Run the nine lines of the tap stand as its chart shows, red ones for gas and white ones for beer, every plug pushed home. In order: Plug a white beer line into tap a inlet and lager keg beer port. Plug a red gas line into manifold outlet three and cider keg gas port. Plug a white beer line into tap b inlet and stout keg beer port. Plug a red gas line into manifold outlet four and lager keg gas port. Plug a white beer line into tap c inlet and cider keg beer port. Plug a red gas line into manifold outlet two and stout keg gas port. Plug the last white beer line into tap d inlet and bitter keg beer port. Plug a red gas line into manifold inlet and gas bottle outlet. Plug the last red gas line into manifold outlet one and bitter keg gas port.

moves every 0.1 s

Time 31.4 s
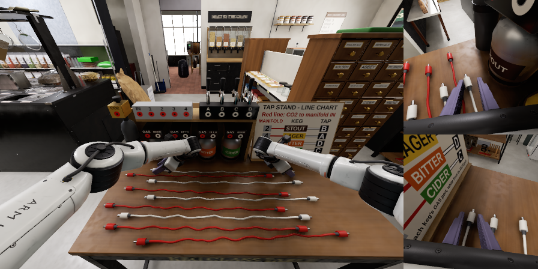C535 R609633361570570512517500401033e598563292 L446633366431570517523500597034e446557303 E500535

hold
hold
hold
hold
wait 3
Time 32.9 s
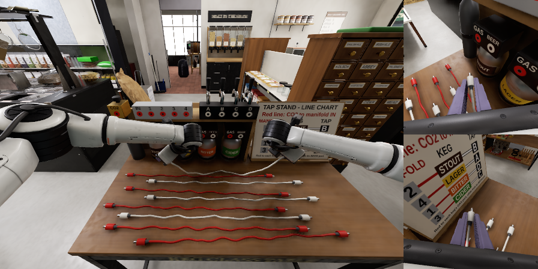C535 R594605359558572539546511412016e613549284 L456607360444572541551491586017e428534302 E500535

R462462493504483504500 L515469491503517497500
R462463492503483504500 L514471491503517498500
R461463492503483504500 L513474492503516498500
R459464492504483504500 L512477493503516497500
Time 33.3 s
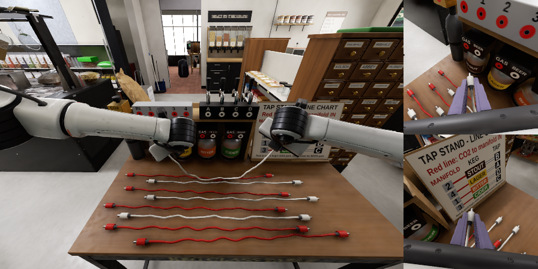C535 R575586355539572558568520430016e616543282 L463592355461571559572484567017e419525299 E500535

R458464492504483504500 L510480494503517497500
R457465493504482504500 L509482494503517497500
R456466494504482504500 L509483495503517497500
R455468494504483504500 L510485495503517497500
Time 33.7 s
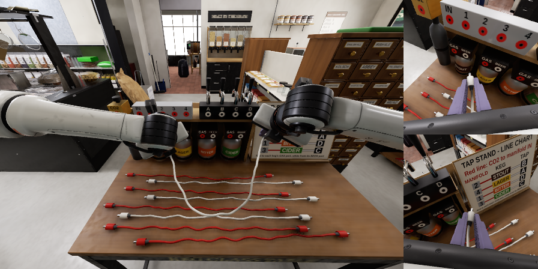C535 R556570352518569570583528452016e615537282 L468584353481569570586477545017e408521293 E500535

R452471496504483504500 L510488497502517497500
R451474499503482505500 L510490499502517496500
R450479503502482505500 L511493502501517496500
R449483507502482505500 L513497505501517496500
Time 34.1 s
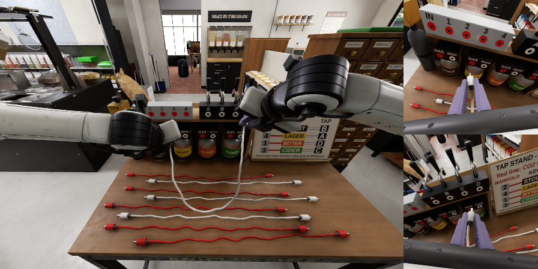C535 R535559351494566575591535476016e610534286 L472579352504567574594472521017e397522287 E500535

R448488512502483505500 L515504511500517496500
R449495518501484505500 L516510518500516496500
R457507525501488504500 L516519525500511497500
R469518530501492503500 L515526530500506498500
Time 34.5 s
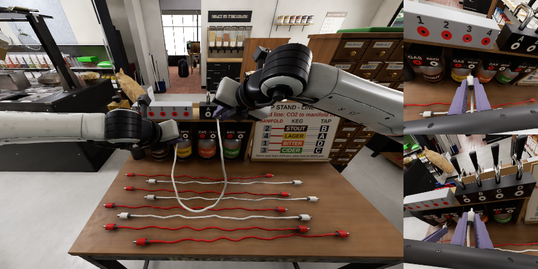C535 R514557359473564572591541497016e602536292 L479583359523567571594467500017e394527286 E500535

R481522527 L512525527500503499500
R490519521 L508519520
R496511511 L503510510
hold
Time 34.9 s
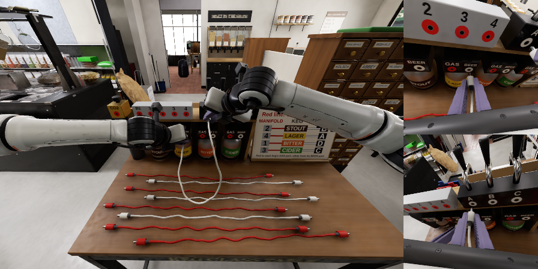C535 R508564367470564571591542501016e597540295 L483592368526566570594466498017e399532290 E500535

L500500500
R501500500
hold
hold
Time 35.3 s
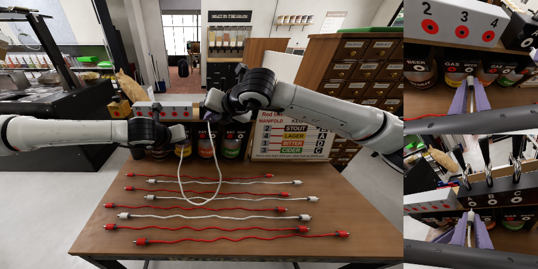C535 R508564368470563571591542501016e597540295 L483592368526566570594466498017e399532290 E500535

hold
hold
R500500501
hold
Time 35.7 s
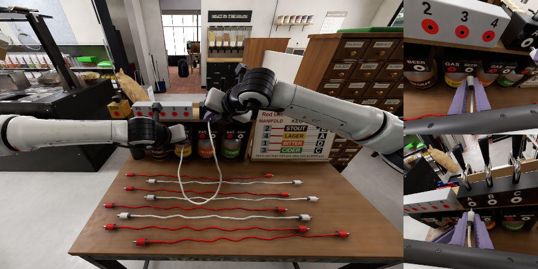C535 R508564368470563571591542500016e597540295 L483592368526566570594466498017e399532290 E500535

hold
hold
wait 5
R500499506 L500500504
R500499512499500500500 L499500509
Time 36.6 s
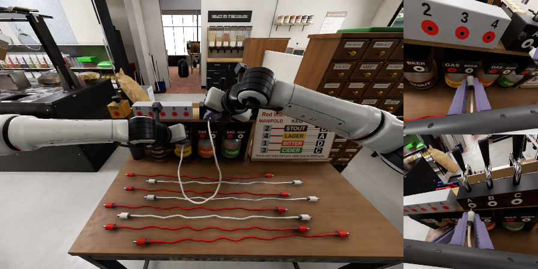C535 R508564370470564571591542500016e596540295 L483592369525566570594466498017e399532290 E500535

R500499513 L499500511
R500499512 L500499511
R500499509 L500499509501500500500
R501499509 L500499509
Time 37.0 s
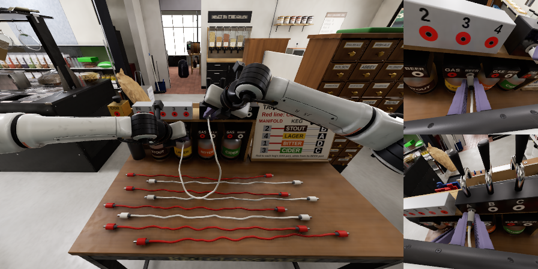C535 R508564374470565570591542500016e594540297 L483592373526566570594466498017e400532292 E500535

hold
hold
hold
hold
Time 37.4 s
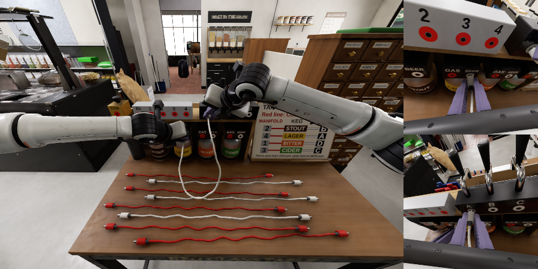C535 R508564374470565570591542500016e594540297 L483592373526567570594466498017e400532292 E500535

R501498509502500500500 L500499509
R501498512 L499498513
R500498514 L499499514
R500498515 L499499514
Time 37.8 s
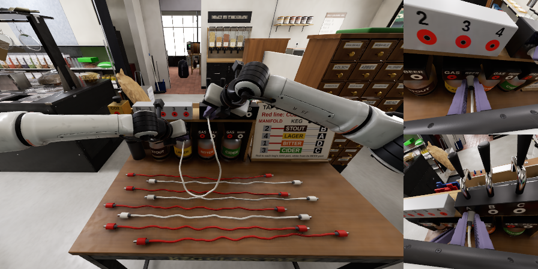C535 R508564376470566569591542500016e593540298 L483592375526567569594466498017e401532293 E500535

L499498511
R501498511 L500498511
R501498505 L500499505
R500499499 L500500499
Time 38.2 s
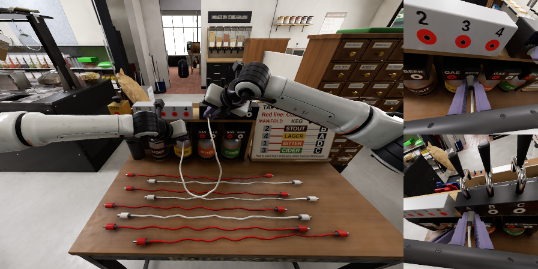C535 R508564375470565570591542500016e594540297 L483592374526567570594466498017e401532292 E500535

R500499498 L499500498
hold
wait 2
R500499499500500500510 L499500499500500500511
hold
